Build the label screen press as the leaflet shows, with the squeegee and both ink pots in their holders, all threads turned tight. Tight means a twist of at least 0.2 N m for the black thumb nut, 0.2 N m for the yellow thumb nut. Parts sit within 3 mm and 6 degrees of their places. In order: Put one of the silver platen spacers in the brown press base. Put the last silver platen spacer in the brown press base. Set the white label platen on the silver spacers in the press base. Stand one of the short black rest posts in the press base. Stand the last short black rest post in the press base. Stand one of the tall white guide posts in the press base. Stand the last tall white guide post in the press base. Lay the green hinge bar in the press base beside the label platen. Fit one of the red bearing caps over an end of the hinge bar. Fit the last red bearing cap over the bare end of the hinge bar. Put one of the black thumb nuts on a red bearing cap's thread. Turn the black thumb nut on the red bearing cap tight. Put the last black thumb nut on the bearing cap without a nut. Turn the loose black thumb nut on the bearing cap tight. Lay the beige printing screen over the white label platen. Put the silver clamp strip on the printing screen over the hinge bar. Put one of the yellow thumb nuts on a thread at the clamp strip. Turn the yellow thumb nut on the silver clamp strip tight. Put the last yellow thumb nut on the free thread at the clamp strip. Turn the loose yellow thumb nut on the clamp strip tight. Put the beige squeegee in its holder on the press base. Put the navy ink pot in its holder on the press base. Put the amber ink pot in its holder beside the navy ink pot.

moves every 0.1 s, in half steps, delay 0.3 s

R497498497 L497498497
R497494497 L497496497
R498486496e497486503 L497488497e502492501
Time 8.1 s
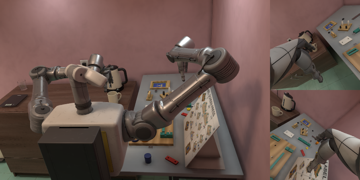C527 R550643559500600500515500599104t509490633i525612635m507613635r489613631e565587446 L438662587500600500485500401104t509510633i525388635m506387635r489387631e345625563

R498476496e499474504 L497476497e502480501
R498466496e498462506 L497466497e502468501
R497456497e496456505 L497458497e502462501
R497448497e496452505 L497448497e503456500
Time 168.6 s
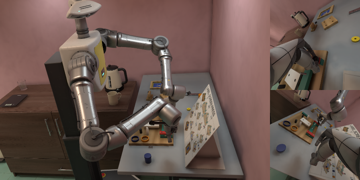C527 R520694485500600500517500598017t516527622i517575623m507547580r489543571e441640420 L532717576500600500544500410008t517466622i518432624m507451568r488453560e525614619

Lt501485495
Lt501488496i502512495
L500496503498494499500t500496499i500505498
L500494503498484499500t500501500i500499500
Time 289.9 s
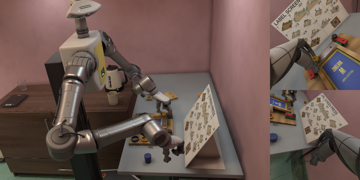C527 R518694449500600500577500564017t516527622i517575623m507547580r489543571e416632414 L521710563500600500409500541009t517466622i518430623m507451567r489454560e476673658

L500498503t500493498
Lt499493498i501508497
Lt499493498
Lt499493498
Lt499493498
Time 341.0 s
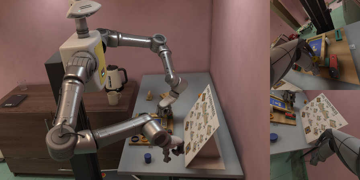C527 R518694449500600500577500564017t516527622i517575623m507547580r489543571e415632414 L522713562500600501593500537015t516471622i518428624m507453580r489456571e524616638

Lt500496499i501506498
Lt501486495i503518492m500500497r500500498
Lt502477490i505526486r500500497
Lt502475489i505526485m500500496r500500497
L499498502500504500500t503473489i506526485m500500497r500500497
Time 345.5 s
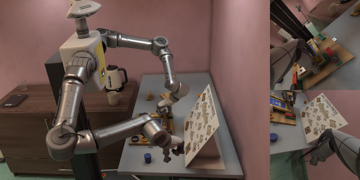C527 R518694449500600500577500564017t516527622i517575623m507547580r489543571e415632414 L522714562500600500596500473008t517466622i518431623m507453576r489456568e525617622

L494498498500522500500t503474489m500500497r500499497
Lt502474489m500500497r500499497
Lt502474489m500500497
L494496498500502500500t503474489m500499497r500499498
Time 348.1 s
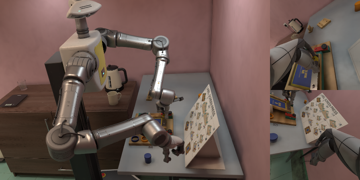C527 R518694449500600500577500564017t516527622i517575623m507547580r489543571e415632414 L522714562500600500528500404008t517466622i519431623m507452568r489454560e525612605

L496496502t500501499i500500499
L499496502i500500499
L499488502t499505500i499496499m500500501r500500501
L499478502t499508500i499491499m500501506r500502505
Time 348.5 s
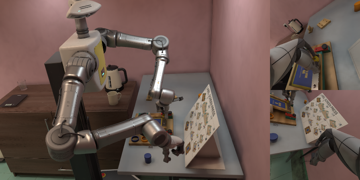C527 R518694449500600500577500564017t516527622i517575623m507547580r489543571e415632414 L521713562500600500527500404011t517468622i519430624m507452568r489454560e525611605

L497470503i499493500m500502508r500501506
L497464503i499497500m500502508r500501506
L499470502m500500506r500501506
hold
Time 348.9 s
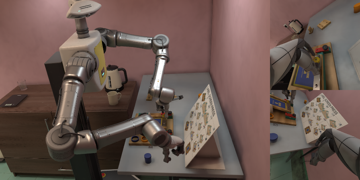C527 R518694449500600500577500564017t516527622i517575623m507547580r489543571e415632414 L521710562500600500527500404020t516474622i518423623m507452571r489455563e525610606

Lm499499503r500501503
hold
L497498503m500500501
L497498503500498500500
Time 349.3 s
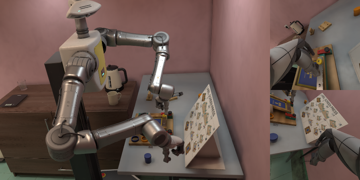C527 R518694449500600500577500564017t516527622i517575623m507547580r489543571e415632414 L521705562500600500527500404022t515476622i517422623m507453579r489456570e526606607

L503496503496488499500
L512494502490470497500e502516532
L525490504484448495500e501528565
L540486514481426495500e498536588
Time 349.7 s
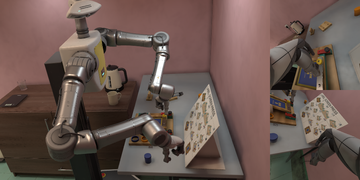C527 R518694449500600500577500564017t516527622i517575623m507547580r489543571e415632414 L521705562500600500529500404022t515476622i517422623m507453580r489457571e526606607

L557480531481406495500e491542611
L574476555483390496500e480542630
L588470586484376500500e466544645
L594464619487368503500e450542655
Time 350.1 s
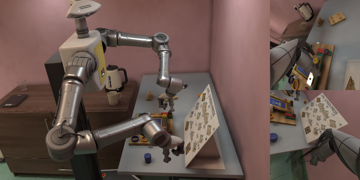C527 R518694449500600500577500564017t516527622i517575623m507547580r489543571e415632414 L529703563506599490568488427022t515476622i517422623m507453580r489457571e526611620

L595462656491364508500e436532656
L587458683494364513500e422526648
L573452700496370515500e413516638
L555448703497380516500e414500620
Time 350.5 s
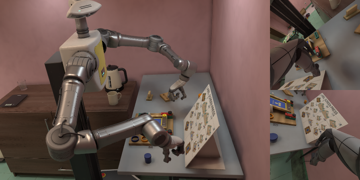C527 R518694449500600500577500564017t516527622i517575623m507547580r489543571e415632414 L549696584516598491598485514022t515476622i517422623m507453580r489457571e519620651

L538446689496396515500e417490600
L524446665496414512500e427488578
L512452632498434509500e441486558
L504466591499456507500e461488536
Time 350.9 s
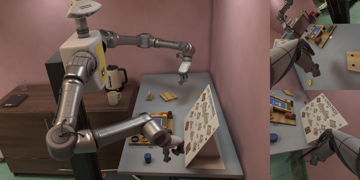C527 R518694449500600500577500564017t516527622i517575623m507547580r489543571e415632414 L564685626507600501546496588022t515476622i517422623m507453580r489457571e501622682

L501480547500478503500e482494516
L499492514500492500500
hold
hold
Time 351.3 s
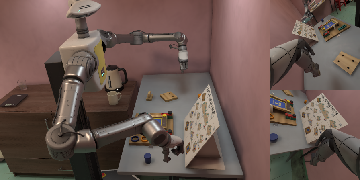C527 R518694449500600499577500564017t516527622i517575623m507547580r489543571e415632414 L566677652500600500504500600022t515476622i517422623m507453580r489457571e488619696

hold
hold
hold
L498498499
hold
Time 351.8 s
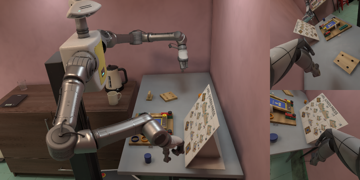C527 R518694449500600499577500564017t516527622i517575623m507547580r489543571e415632414 L566676653500600500502500600022t515476622i517422623m507453580r489457571e486619697

hold
L503506490500496500500
L512518479500490500500
L527536463500480500500
L541550446500472500500
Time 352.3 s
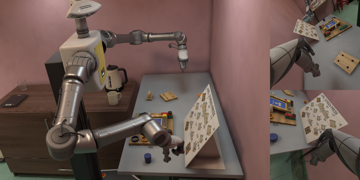C527 R518694449500600499577500564017t516527622i517575623m507547580r489543571e415632414 L567676652500600500503500600022t515476622i517422623m507453580r489457571e487619697

L550560435501466498500
L554564430501462498500
L552564429500462497500
L552566429500462497500
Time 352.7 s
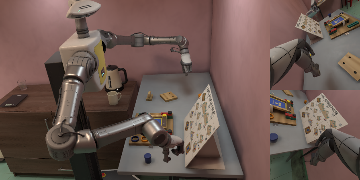C527 R518694449500600499577500564017t516527622i517575623m507547580r489543571e415632414 L573684644499600500489500599022t515476622i517422623m507453580r489457571e490624692

L552566429500462497500
L554564430501462496500
L554564430501462496500
L554564430501464496500
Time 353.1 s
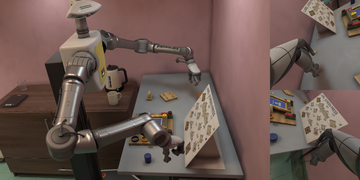C527 R518694449500600499577500564017t516527622i517575623m507547580r489543571e415632414 L585699629498600500462499592022t515476622i517422623m507453580r489457571e497634681

L551562433501464496500
L544556438500466497500
L532540457500476497500
L518524474503486497500
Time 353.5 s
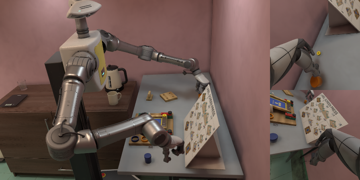C527 R518694449500600499577500564017t516527622i517575623m507547580r489543571e415632414 L597713614499600500438499578022t515476622i517422623m507453580r489457571e503642664

L508512491503492497500
hold
L497498503
hold
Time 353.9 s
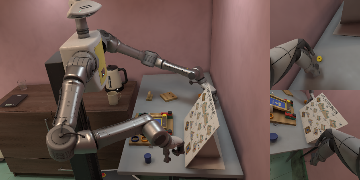C527 R518694449500600500577500564017t516527622i517575623m507547580r489543571e415632414 L604723603499600500424499566022t515476622i517422623m507453580r489457571e507647649

L497498500t500499500i500501500
L498506496t500498500i500502500
L499514494t500494499i501506499m500500498r500500498
L499524492t500499500i500501500m499500500r500500501
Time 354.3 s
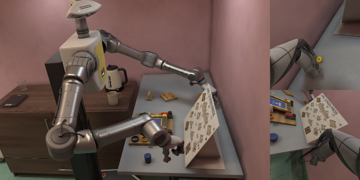C527 R518694449500600499577500564017t516527622i517575623m507547580r489543571e415632414 L605723603500600501424500565022t515476622i517422623m507453580r489457571e507648648

L499530492t500501501m500500501r500500501
L498526496498500499500m500500501
L496516499
L496506502t500501500
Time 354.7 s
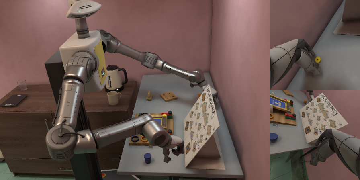C527 R518694449500600500577500564017t516527622i517575623m507547580r489543571e415632414 L605727601500600501424499565016t516472621i518426623m507453579r489457570e508648644

hold
Li500499501
hold
Lt500498500i500501501
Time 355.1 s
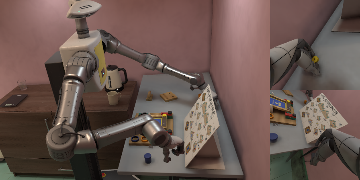C527 R518694449500600500577500564017t516527622i517575623m507547580r489543571e415632414 L605731601500600500424500565020t516475622i517424623m507453580r489457571e508649641

Lt501495500i500504501
Li501505500
Lt501495500i501505500
Lt501495500i501505500
Lt501495500i500505500
Lt500498500i500502500
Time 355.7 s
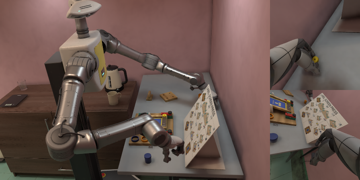C527 R518694449500600500577500564017t516527622i517575623m507547580r489543571e415632414 L605731601501600500424500565015t516471622i518427624m507453580r489457571e508649640

Lt500498499i500503499r500500499
Lt500495498i501505498m500500497r500500497
Lt500492497i501508497
L496498502t500493498m500500496r500500497
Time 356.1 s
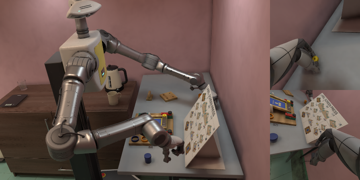C527 R518694449500600500577500564017t516527622i517575623m507547580r489543571e415632414 L605731601500600500424500565010t517467623i518430624m507453580r489457571e508649640

L496490502t500493498m500500497r500500497
L493478502t500493499m500500497r500500497e503490513
L482464501500498500500t500493498m500500497r500500497e491494539
L464454500500494500500t500493498m500500497r500499497
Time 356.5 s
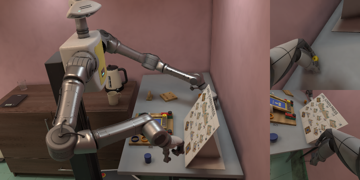C527 R518694449500600500577500564017t516527622i517575623m507547580r489543571e415632414 L605731601500600500424500565008t517467622i518431623m507453577r489457568e508649640

L437450493500490500500
L413446484500488500500t500493498m500500497r500499497
L401446477499486502500
L399448470499484502500t500493498m500500497r500499498
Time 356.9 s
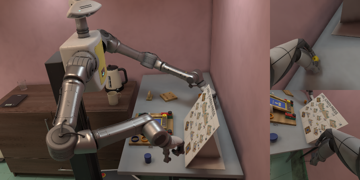C527 R518694449500600500577500564017t516527622i517575623m507547580r489543571e415632414 L602725600500600500422500563008t517467622i518431623m507453573r489456564e505649650

L399452463499482502500t500493498m500499498
L399458460500482500500t500493498r500498499
L401464454500482500500t500493498m500499499
L400470448499482502500t500493498
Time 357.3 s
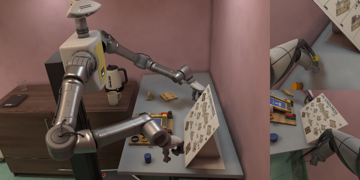C527 R518694449500600500577500564017t516527622i517575623m507547580r489543571e415632414 L582713595500600500416500554008t517467622i518431623m507453570r489455561e492656664

L404478441499484502500t500493498
L405488434500486503500t500493498
L408498426500490503500t500493498
L413508420t500493498
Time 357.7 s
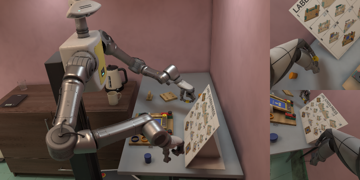C527 R518694449500600500577500564017t516527622i517575623m507547580r489543571e415632414 L561705585501600500409501542009t517467622i518431623m507452568r489453560e482665665

L418512416t500493498e486532440
L421512416502504501500t500493498
L423508417500506500500t500493498
L424504419500506500500t499493498
